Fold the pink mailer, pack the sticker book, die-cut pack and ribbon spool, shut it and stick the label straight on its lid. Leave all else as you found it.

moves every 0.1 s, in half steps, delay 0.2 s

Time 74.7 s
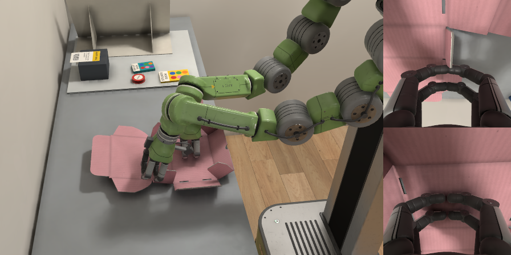C539 R498748521498600499511499401002t518490625i518508625m482509625r482490625e565696559 L469732482462592496511500401000t519506629i518496629m482495629r482505629e568687485

L566500508504500472500
L568510509505500462500
L564522506505500456500t501485489
L558530506505500458500
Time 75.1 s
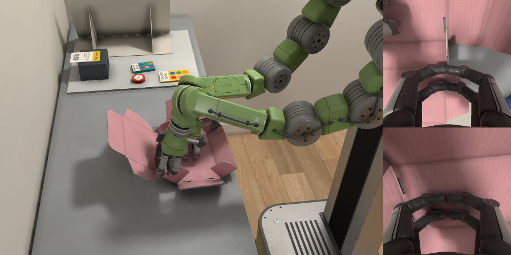C539 R498748521498600499510499401003t518490625i518509625m482509625r482490625e565696559 L480728483470595497511500401000t518505629i518496629m482495629r482505630e573687485

L552536507502500468500
L540534509501500480500
L524530506
L508522501500500494500
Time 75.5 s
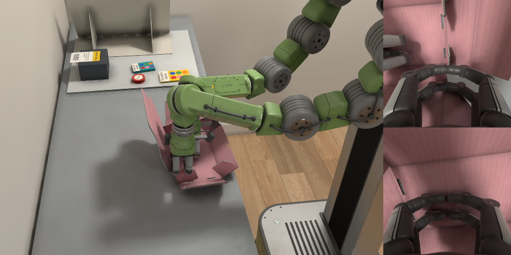C539 R498748521498600499510499401003t518490625i518509625m482509625r482490625e565696559 L492731485495600499511500401000t519505629i518496629m482495629r482505630e570682485

hold
Lm500524482
R509530509r500496505
R509508509
